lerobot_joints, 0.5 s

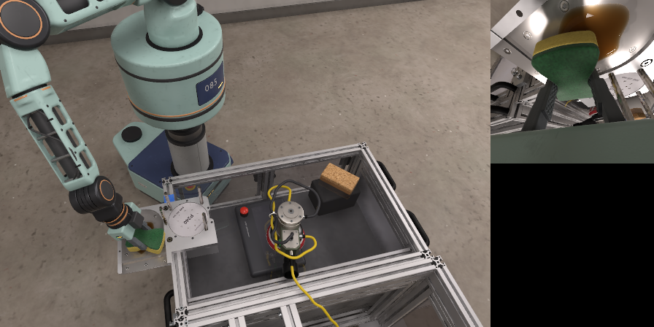R joints 98 79 35 91 -39 26 -77, 266 -483 50, 30 16 -94, -44 90 1, 41. Torso joints 122. Camera 722 -705 939, -33 53 -78, 85 53 0
{"j1.pos": 97.8, "j2.pos": 79.5, "j3.pos": 34.5, "j4.pos": 91.4, "j5.pos": -38.5, "j6.pos": 25.9, "j7.pos": -77.2, "grip.pos": 52, "t1.pos": 122.3}

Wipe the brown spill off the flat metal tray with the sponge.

{"j1.pos": 99.4, "j2.pos": 80.5, "j3.pos": 34.1, "j4.pos": 94.2, "j5.pos": -42.1, "j6.pos": 26.2, "j7.pos": -83.6, "grip.pos": 50, "t1.pos": 122.3}
